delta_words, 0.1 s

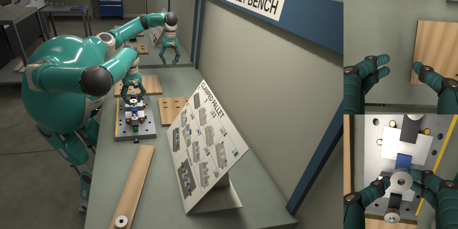R -164 558 929, 0 100 1, -91 0 -41, 27, tips 0 -23 145, 12 21 146, -12 21 146. L 2 487 1264, -1 100 0, -98 -1 -18, 36, tips 0 28 146, 12 -26 146, -12 -26 147. Base. Camera 663, 2 56 83, 100 -3 0

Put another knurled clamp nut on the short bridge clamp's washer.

R down 5 close 15t500512496i500489497m500490497 L right 0 open 1t500500500i500500500m500500500 B500500500
